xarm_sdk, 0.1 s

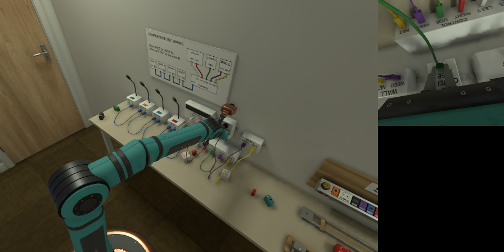R 853 41 176, 71 14 -69, -19 98 0, 16. Base. Camera 180 -367 880, 53 54 -65, 74 -67 5
arm.set_servo_cartesian([852.9, 41.4, 176.4, 179.7, 46.4, -169.5])
arm.set_gripper_position(123)
base.move(0.0, 0.0, 0.0)

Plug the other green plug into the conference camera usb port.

arm.set_servo_cartesian([863.5, 43.6, 175.9, 179.7, 47.0, -169.6])
arm.set_gripper_position(0)
base.move(0.1, 0.0, 0.0)
